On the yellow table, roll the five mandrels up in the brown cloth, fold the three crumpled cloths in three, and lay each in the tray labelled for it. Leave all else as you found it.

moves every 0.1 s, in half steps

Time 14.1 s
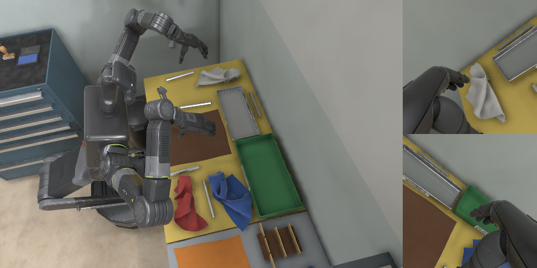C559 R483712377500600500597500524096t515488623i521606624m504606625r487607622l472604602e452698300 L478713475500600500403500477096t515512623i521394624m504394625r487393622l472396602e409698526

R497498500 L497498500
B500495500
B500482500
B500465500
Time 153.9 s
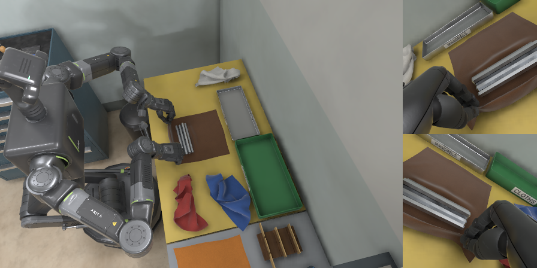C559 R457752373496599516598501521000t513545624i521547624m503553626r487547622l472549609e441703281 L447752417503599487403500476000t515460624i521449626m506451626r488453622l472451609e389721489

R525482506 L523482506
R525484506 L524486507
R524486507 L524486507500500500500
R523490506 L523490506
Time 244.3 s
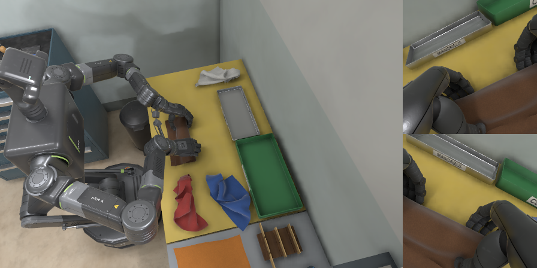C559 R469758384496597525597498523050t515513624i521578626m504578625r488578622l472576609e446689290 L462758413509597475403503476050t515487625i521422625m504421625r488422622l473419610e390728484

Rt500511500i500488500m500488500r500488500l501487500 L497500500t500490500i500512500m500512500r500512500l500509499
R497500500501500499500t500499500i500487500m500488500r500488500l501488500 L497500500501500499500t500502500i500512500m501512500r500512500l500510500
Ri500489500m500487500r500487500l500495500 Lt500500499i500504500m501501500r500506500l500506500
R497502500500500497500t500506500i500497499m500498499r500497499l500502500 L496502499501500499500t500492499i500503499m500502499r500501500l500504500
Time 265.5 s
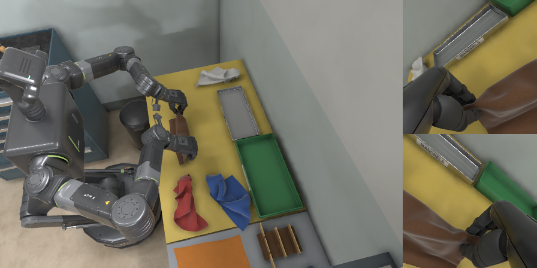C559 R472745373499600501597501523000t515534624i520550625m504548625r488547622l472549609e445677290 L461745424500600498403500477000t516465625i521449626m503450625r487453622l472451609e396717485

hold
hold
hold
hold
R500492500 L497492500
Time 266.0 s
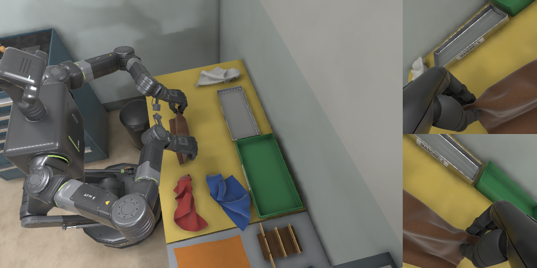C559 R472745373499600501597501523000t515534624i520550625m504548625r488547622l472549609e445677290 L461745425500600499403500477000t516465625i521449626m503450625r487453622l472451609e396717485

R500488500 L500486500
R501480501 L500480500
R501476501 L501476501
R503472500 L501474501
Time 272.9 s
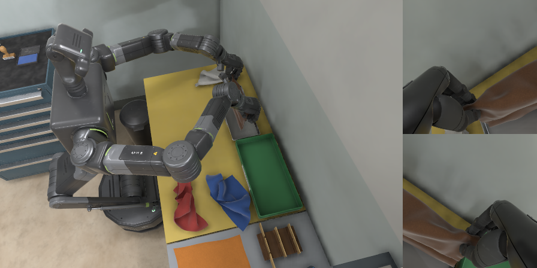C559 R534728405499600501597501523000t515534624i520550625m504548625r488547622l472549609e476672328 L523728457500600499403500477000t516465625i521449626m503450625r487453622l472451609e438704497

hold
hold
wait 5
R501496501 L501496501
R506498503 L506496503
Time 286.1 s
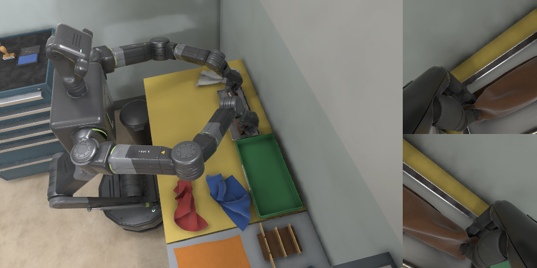C559 R534753406486599497596514522000t515535624i520551626m504547624r488547622l472549609e478684334 L522753458487599495404486477000t516465625i521449626m504450625r487453622l472451609e437714495

hold
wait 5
R496500499500500503500 L496498499500500503500
R494502500499500507500 L496502499499500507500
R493506499499500510500 L496504499499500510500
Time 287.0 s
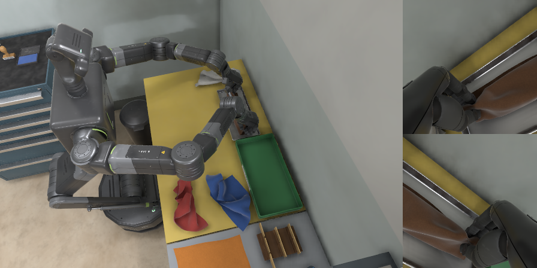C559 R533753406485599497596515522000t515535624i520551626m504547624r488547622l472549609e479684334 L522753457486599494404485477000t516465625i521449626m504450625r487453622l472451609e437713494

R494506500498500513500 L496506499497502511500
R493506499498500513500 L493504499499502510500
R494504500499500510500 L493504499499500510500
hold
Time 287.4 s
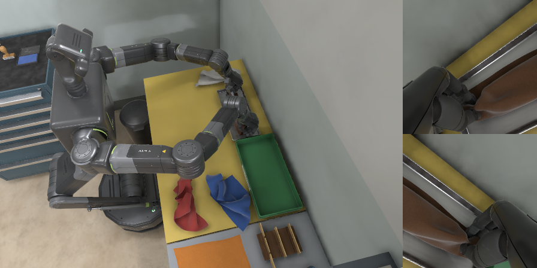C559 R532755406477597496595523522000t515535624i520551625m504547624r488547622l472549609e479686336 L521754457479597493405478478000t516465625i521449626m504450625r487453622l472451609e439713493

hold
R496498499
hold
hold
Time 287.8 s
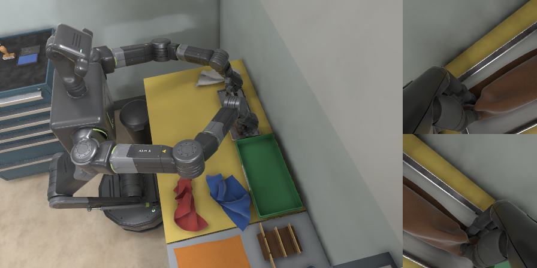C559 R532755406476597496594524522000t515535624i520551625m504547624r488547622l472549609e479686336 L521755457477597493405476478000t516465625i521449626m504450625r487453622l472451609e439713492

hold
hold
L497500500
hold
hold
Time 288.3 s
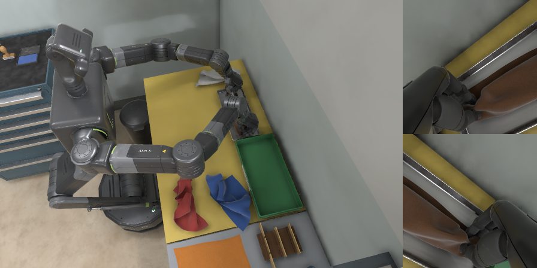C559 R532755406476597496594524522000t515535624i520551625m504547624r488547622l472549609e479686336 L521755457477597493405476478000t516465625i521449626m504450625r487453622l472451609e439713492

hold
Rt502520493i500486495m501497498 Lt501477491
Rt501513496i501493498m500503500r499505500l499505501 Lt501485494i499507497m501500499r500495501l499495501
Rt500500499i501510501m500514501r499513500l499512501 Lt500499498i500491501m500489500r500487501l499487501
Rt500490501i500516500m500519502r500521500l500519501 Lt499509499i500484500m500483501r499479500l500479501
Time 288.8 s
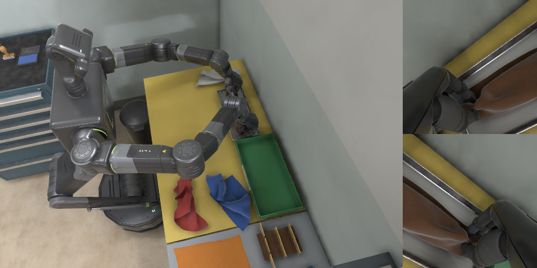C559 R532755406476597496594524522000t515536624i522553626m504551624r487552622l471554610e479686336 L521755457477597493405476478001t516464624i521447626m504447625r487448622l471446610e439713492

Rt500487501i499517500m500515501l500514500 Lt499512500i500484500m500487500r500484499l501485500
Ri500513499m500511500l501507499 Lt499512501i500486499m500489500r500490499
Rt500495500i500505499l501505499 L499498499t500505500i500495499r501496500l501496499
Rt500499500 Lm500497500
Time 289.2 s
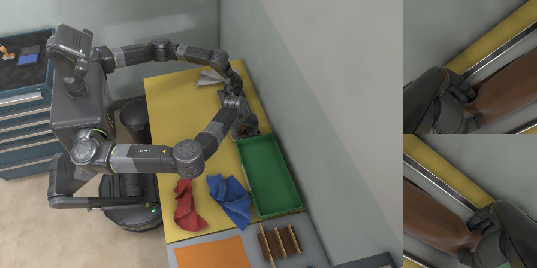C559 R532755406476597496594524522030t515524625i521569625m504569625r488569622l472569609e479686336 L521755457477597493405476478030t515475624i521430625m504431625r487431622l472430610e439713492

Li500501500
hold
hold
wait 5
R499486499 L497484500
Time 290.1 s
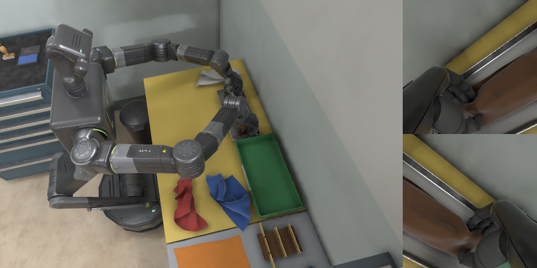C559 R532755406476597496594524522030t515524625i521569625m504569625r488569622l472571609e479686336 L521755457477597493405476478029t515475624i521431625m504431625r488431622l472429609e439713492

R499470499 L497470500
R500452500 L497450500
R497440500e496468499 L496442499
R489430494500498494500e494458489 L490428496503500494500
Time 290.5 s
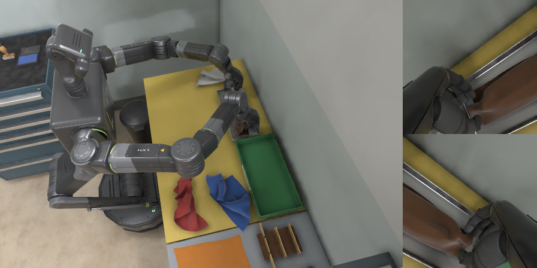C559 R532746406476597496595524522030t515524625i521569625m504569625r488569622l472571609e478682335 L521746457477597493405476478029t515475624i521431625m504431625r488431622l472429609e440710492

R480424486500498486500 L480426491504500487500
R468430476502498479500 L466428486509500480500
R456442470503498477500 L455442480507498479500
R451458464503498480500 L448456476506500480500
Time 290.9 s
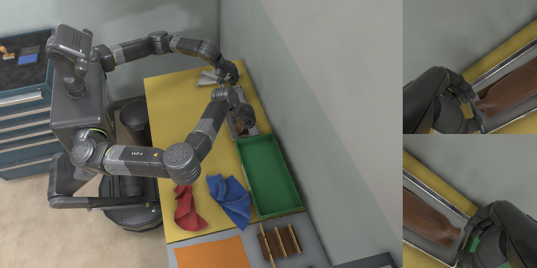C559 R527735402488599497596513523030t515524625i521569625m504569625r488569622l472571609e476673326 L516735455488599497403487477029t515475624i521431625m504431625r488431622l472429609e438707497

R449470463504500484500 L448470476504500484500e483498525
R445478459503500489500 L444480474503500489500
R440482456503500492500 L441484471503500492500
R438486454501500493500 L439486470501500493500
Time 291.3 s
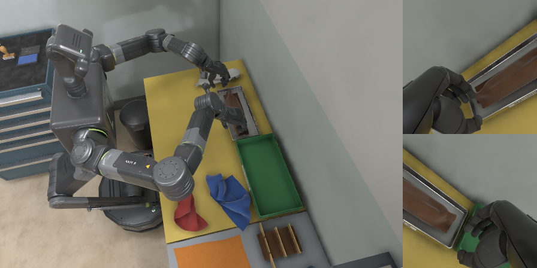C559 R516730394498600499597502524030t515524625i521569625m504569625r488569622l472571609e471670314 L504730449498600500403498477029t515475624i521431625m504431625r488431622l472429609e434707502

R441490457503500494500 L441490471501500496500
R448494464500500497500 L449494474500500497500
R461496471 L461496480
R476498484 L477498488
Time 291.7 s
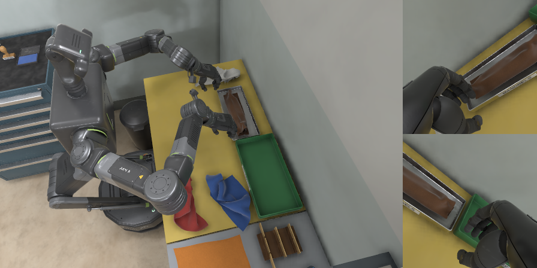C559 R507729387500600500597500524030t515524625i521569625m504569625r488569622l472571609e467670305 L496729445500600500403500477029t515475624i521431625m504431625r488431622l472429609e433709503

hold
hold
hold
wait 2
R497496500
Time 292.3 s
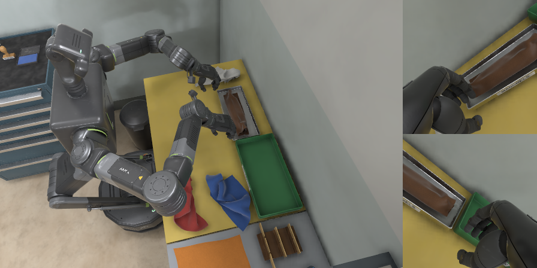C559 R507729387499600500597501524030t515524625i521569625m504569625r488569622l472571609e466670304 L495729444500600500403500477029t515475624i521431625m504431625r488431622l472429609e433709503

hold
R499496501
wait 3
L500498523500496500500t500499500i500501500m500501500r500501500l500501500
L501498550500492500500t500494499i500504499m500502499
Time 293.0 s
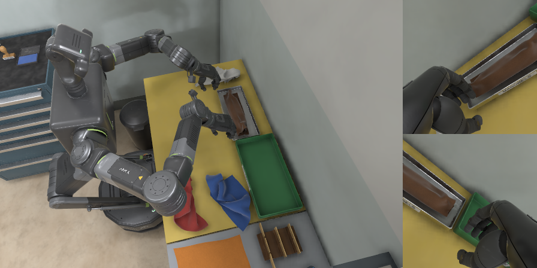C559 R507729387499600500597501524030t515524625i521569625m504569625r488569622l472571609e466670304 L495729445500600500403500476029t515475624i521431625m504431625r488431622l472429609e433709503

L505500582500486500500t500499500i500501500m500501500e464494541
L508502602501482499500t500494499i500504499m500502499e456494546
L510506613501478499500t500502501i500499501m500500501e452496545
L512510617500478500500t500497500i500501500m500501500e452500542
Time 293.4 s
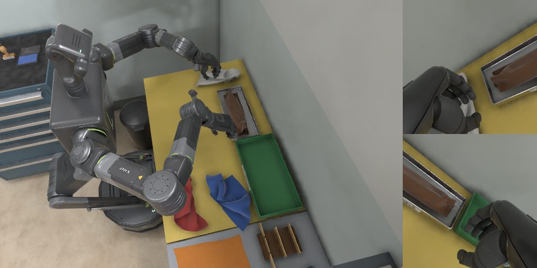C559 R507729387500600500597501524030t515524625i521569625m504569625r488569622l472571609e466670304 L498730466500600500407500464023t515472624i521434625m504433625r488432622l472430609e425708511

R497498500 L512514615500478500500t500503501i500498501m500500501
L515516612500480500500i500499500
L515524606501480499500
L515538601501480499500
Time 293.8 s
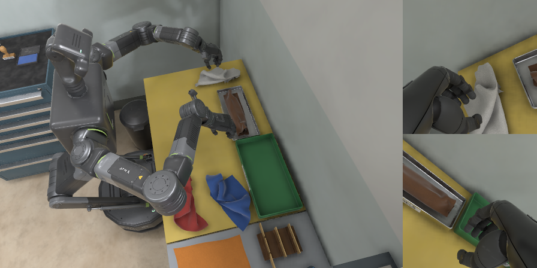C559 R507729387500600500597501524030t515524625i521569625m504569625r488569622l472571609e466670304 L501735487500600500413500452025t515473624i521433625m504433626r488432622l472430609e417708518

L515554595501482499500
L515562586500484500500
L512560569500488500500
L507548550501490499500e487510504
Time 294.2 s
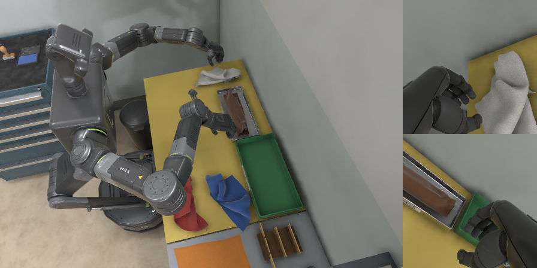C559 R507729387499600499597501524030t515524625i521569625m504569625r488569622l472571609e466670304 L504746502499600500418499443026t515473624i521433625m504433626r488432622l472430609e412712520

L503526525
hold
hold
hold
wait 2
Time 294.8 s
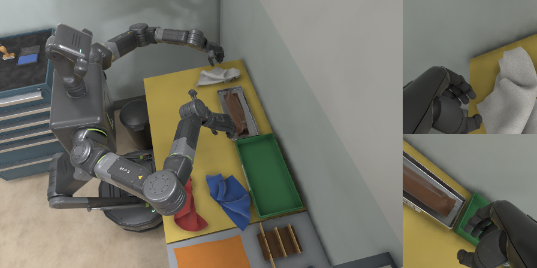C559 R507729387500600500597501524030t515524625i521569625m504569625r488569622l472571609e466670304 L504749505500600501419500442026t515473624i521433625m504433626r488432622l472430609e411713520

L500496497
hold
hold
L499496499
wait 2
L499508499
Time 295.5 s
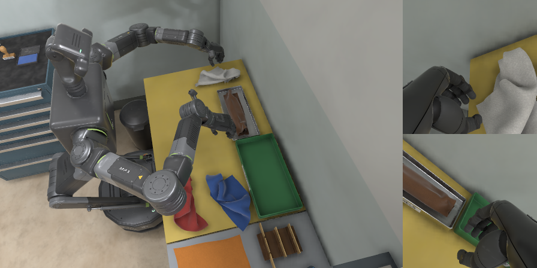C559 R507729387499600499597501524030t515524625i521569625m504569625r488569622l472571609e466670304 L504749505500600501419500442026t515473624i521433625m504433626r488432622l472430609e411712520

L499520499
L499532499499500501500
L499532499497500500500
L497532500
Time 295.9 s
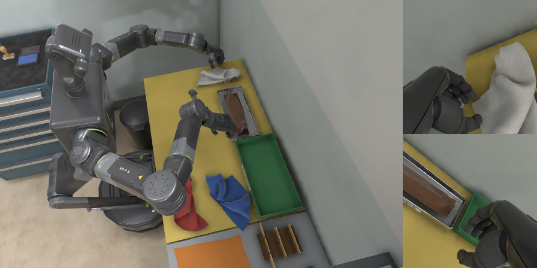C559 R507729387499600499597501524030t515524625i521569625m504569625r488569622l472571609e466670304 L504754504500600500419499442026t515473624i521433625m504433626r488432622l472430609e411715520

L497526500
L497516500
hold
hold
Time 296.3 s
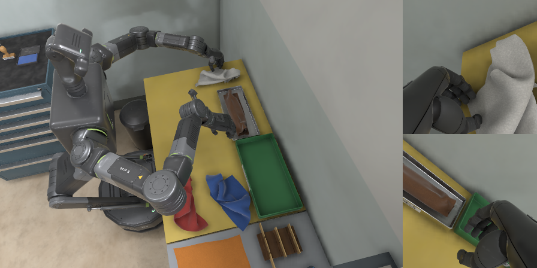C559 R507729387500600499597501524030t515524625i521569625m504569625r488569622l472571609e466670304 L504758505500600499419499442026t515473624i521433625m504433626r488432622l472430609e410716519

L499496499
hold
L499498499
L499500499
L499504499
L499504499
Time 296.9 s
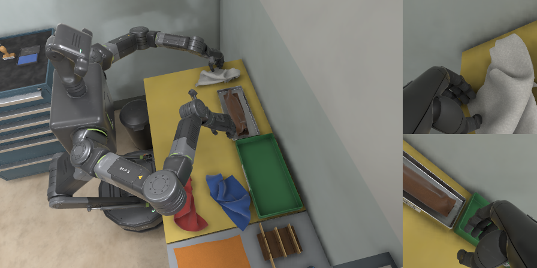C559 R507729387500600500597501524030t515524625i521569625m504569625r488569622l472571609e466670304 L504759504500600499419500442026t515473624i521433625m504433626r488432622l472430609e410717519

L499506499
L499506499
hold
Lm500499500
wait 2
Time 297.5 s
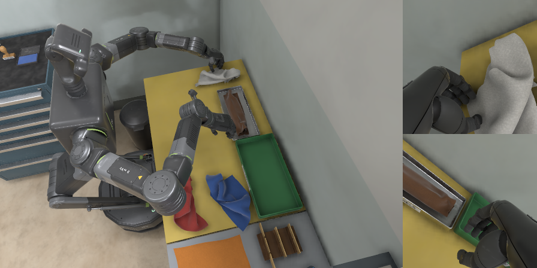C559 R507729387500600500597501524030t515524625i521569625m504569625r488569622l472571609e466670304 L504759504500600500419500442026t515474624i521433625m504433625r488432622l472430609e410717519

Lt500495500i500505500m500505500r500506500l500505500
hold
Lt500495500i500505500m500505500r500506500l500505500
L497506500t500495500i500505500m500505500r500506500l500506500
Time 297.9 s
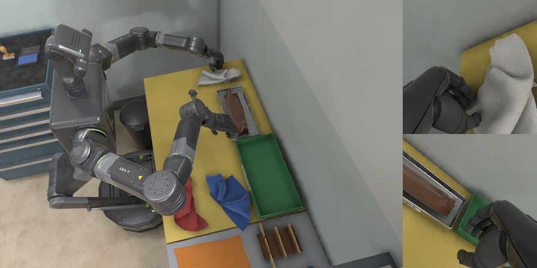C559 R507729387499600500597501524030t515524625i521569625m504569625r488569622l472571609e466670304 L504759504500600499419500442017t515470625i521438625m504438625r488438622l472435609e410717519

Lt500495500i500505500m500505500r500506500l500506500
Lt500495500i500505500m500505500r500506500l500506500
Lt500494500i500505500m500505500r500506500l500506500
L497506500t500494500i500505500m500505500r500506500l500506500
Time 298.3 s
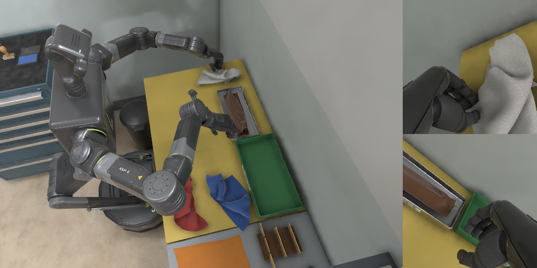C559 R507729387500600500597501524030t515524625i521569625m504569625r488569622l472571609e466670304 L504759504500600499419500442006t515465625i521444626m504444625r488446622l472443610e410717519

Lt500494500i500506500m500505500r500506500l501506500
Lt501493500i500506500m500505500r500506499l501506500
Lt501493499i500506499m500505500l501506500
L497506500t501494499i500506498m500506499
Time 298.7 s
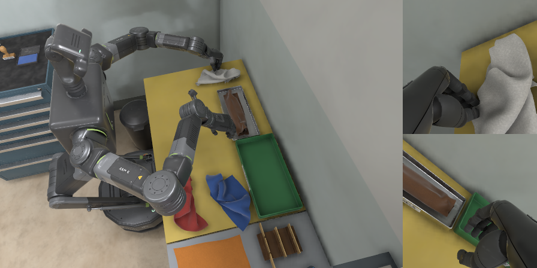C559 R507729387500600500597501524030t515524625i521569625m504569625r488569622l472571609e466670304 L504759504500600499419500442000t514462626i521448626m504449626r488452621l472450610e410717519

L497506500t501492498i500504499m500502499
Lt501486496i499507498m501503498r500501500
L497504500t502481493i499510496m501504497
Lt502480493
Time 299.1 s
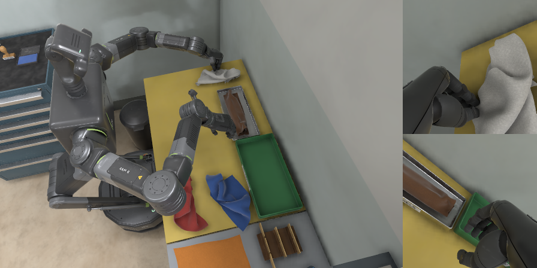C559 R507729387500600500597501524030t515524625i521569625m504569625r488569622l472571609e466670304 L504759504500600499419500442000t515462626i522449626m504448626r488453621l473452610e410717519

Li499510496
hold
L497506500
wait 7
L499504499
hold
hold
L497506500
hold
hold
L499494499
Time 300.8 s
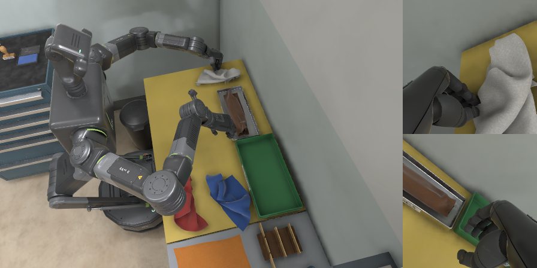C559 R507729387500600500597501524030t515524625i521569625m504569625r488569622l472571609e466670304 L504759504500600499419500442000t515461625i522448626m504449625r488453621l473452610e410717519

L499490499
L499478499
L497468500
L497458500
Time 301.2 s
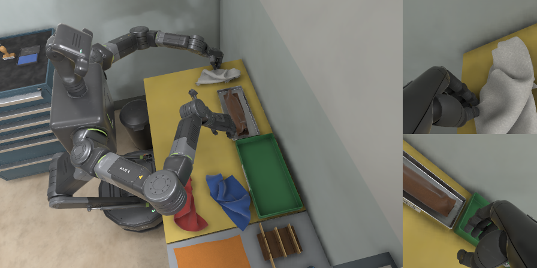C559 R507729387499600499597501524030t515524625i521569625m504569625r488569622l472571609e466670304 L504757504500600499419499442000t515461625i522448626m504449625r488453621l473452610e410716519

L497458497
L497460494
L496462493
L494462489
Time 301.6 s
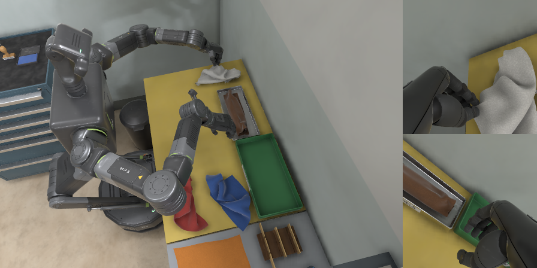C559 R507729387500600500597501524030t515524625i521569625m504569625r488569622l472571609e466670304 L504749504500600499419500442000t515461625i522448626m504449625r488453621l473452610e411713520

L493462487
L494468489
L494478491
L496488493
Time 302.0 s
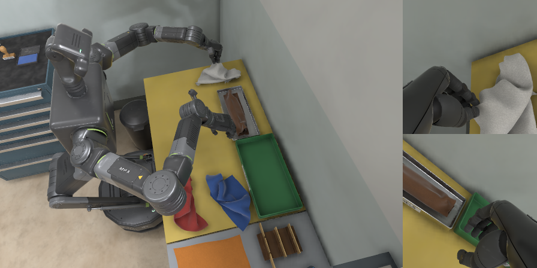C559 R507729387500600500597501524030t515524625i521569625m504569625r488569622l472571609e466670304 L503743502500600499419500442000t515461625i522448626m504449625r488453621l473452610e412712520

hold
L499496499
hold
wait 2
L497486497
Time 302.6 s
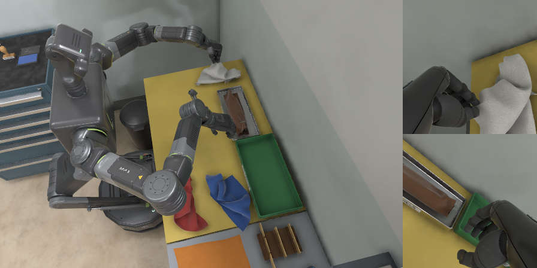C559 R507729387500600499597501524030t515524625i521569625m504569625r488569622l472571609e466670304 L503742502500600499419500442000t515461625i522448626m504449625r488453621l473452610e412711520

L499476496501502499500
L499462493503504497500
L497454491504504496500
L494444489503504494500e504476504
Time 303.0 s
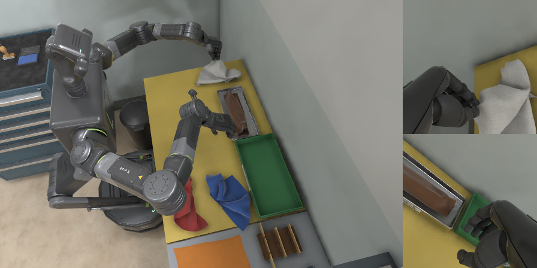C559 R507729387499600499597501524030t515524625i521569625m504569625r488569622l472571609e466670304 L503736501501600501418502443000t515461625i522448626m504449625r488453621l473452610e413709520

L494436486504506493500
L493430484506508494500
L494422483504510493500
L493418482504510493500
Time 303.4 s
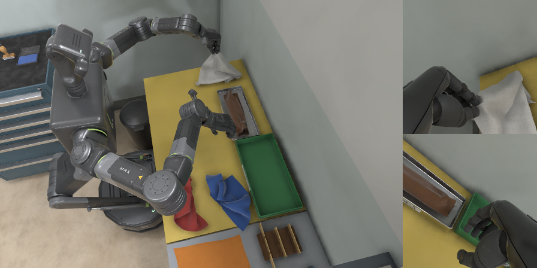C559 R507729387499600499597501524030t515524625i521569625m504569625r488569622l472571609e466670304 L502722498507600504415507448000t515460625i522448626m504449625r488453621l473452610e414704521

L492418480504508493500
L492416477506510492500
L490414476506510492500
L489414477504512493500e509462497
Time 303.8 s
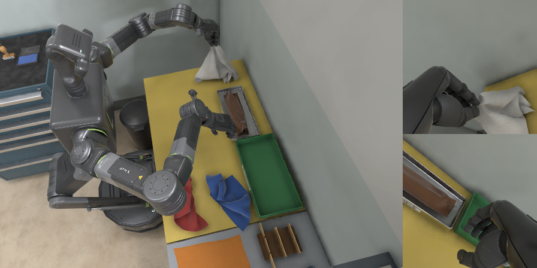C559 R507729387499600499597501524030t515524625i521569625m504569625r488569622l472571609e466670304 L501706494512599507412514454000t515460625i522448626m504449625r488453621l473452610e416699520

L489412477503512492500e509460497
L487414476503512492500
L486420474503512492500
L485422470503512492500
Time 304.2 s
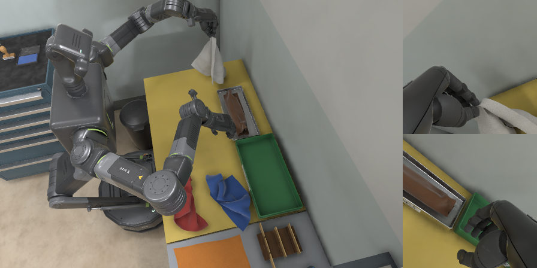C559 R507729387499600499597501524030t515524625i521569625m504569625r488569622l472571609e466670304 L499690489518598507410520462000t515460625i522448626m504449625r488453621l473452610e417692519

L483426469503512492500
L481434463503512492500
L479440459503512492500
L478446452503512492500
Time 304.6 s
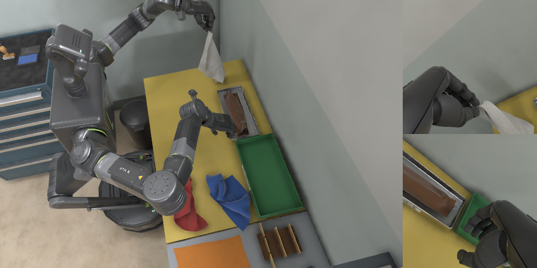C559 R507729387500600499597501524030t515524625i521569625m504569625r488569622l472571609e466670304 L496678482524597508408525469000t515460625i522448626m504449625r488453621l473452610e419687518

L474448445503512492500
L472456443503512492500
L471460445503510492500e509472489
L474470447501508493500e503472494
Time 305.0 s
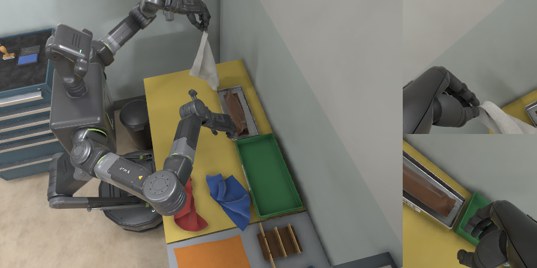C559 R507729387499600500597501524030t515524625i521569625m504569625r488569622l472571609e466670304 L491670472530595508408531477000t515460625i522448626m504449625r488453621l473452610e422682515

L475474455500508494500e497468497
L481484460501508496500e499474496
L483484469
L489490480
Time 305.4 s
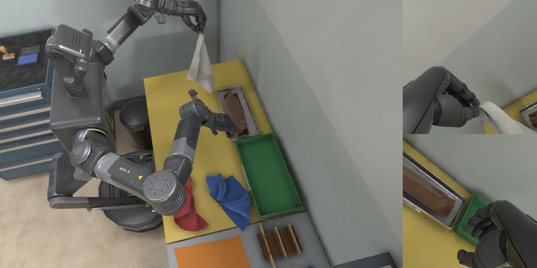C559 R507729387500600500597501524030t515524625i521569625m504569625r488569622l472571609e466670304 L488667465533594507408534481000t515460625i522448626m504449625r488453621l473452610e422677514

L494496491499502499500
hold
hold
hold
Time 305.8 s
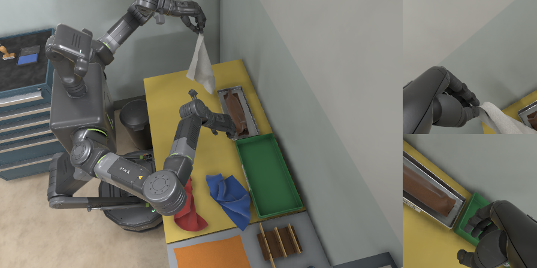C559 R507729387499600500597501524030t515524625i521569625m504569625r488569622l472571609e466670304 L488667464533594506408534481000t515460625i522448626m504449625r488453621l473452610e422677514

hold
hold
L496498501
hold
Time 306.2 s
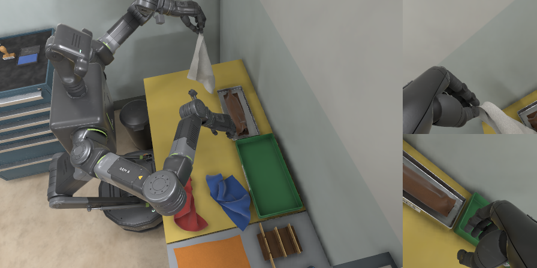C559 R507729387499600500597501524030t515524625i521569625m504569625r488569622l472571609e466670304 L488667464533594506408534481000t515460625i522448626m504449625r488453621l473452610e422677514

hold
hold
hold
hold
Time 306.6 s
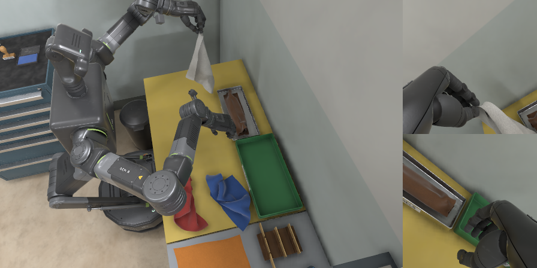C559 R507729387499600500597501524030t515524625i521569625m504569625r488569622l472571609e466670304 L488667465533594506408534481000t515460625i522448626m504449625r488453621l473452610e422677514

hold
hold
hold
hold
